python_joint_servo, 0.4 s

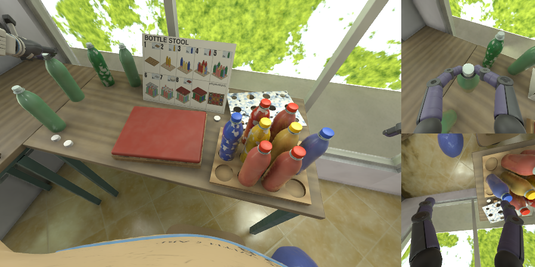R joints 159 54 -135 120 -84 29 70, 332 -402 1128, 14 -5 -99, 29 96 0, 126, tips 0 -74 146, 0 74 147. L joints 106 57 -123 49 -29 -2 -154, 611 690 1064, 72 36 -59, 44 -90 0, 19, tips 0 19 146, 0 -17 146. Torso joints 528. Base. Head 9 53. Camera 93 13 1390, 59 9 -80, 16 -99 0
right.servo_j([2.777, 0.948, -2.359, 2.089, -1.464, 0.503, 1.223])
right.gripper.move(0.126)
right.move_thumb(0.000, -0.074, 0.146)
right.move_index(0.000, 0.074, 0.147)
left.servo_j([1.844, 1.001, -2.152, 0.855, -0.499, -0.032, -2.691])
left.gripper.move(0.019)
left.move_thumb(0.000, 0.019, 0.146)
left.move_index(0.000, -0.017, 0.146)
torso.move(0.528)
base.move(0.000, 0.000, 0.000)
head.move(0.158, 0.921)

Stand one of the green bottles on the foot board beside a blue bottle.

right.servo_j([2.779, 0.946, -2.359, 2.084, -1.466, 0.506, 1.219])
left.servo_j([2.051, 1.124, -2.178, 1.355, -0.613, -0.257, -2.647])
left.gripper.move(0.005)
left.move_thumb(0.000, 0.010, 0.143)
left.move_index(0.000, -0.004, 0.141)
torso.move(0.527)
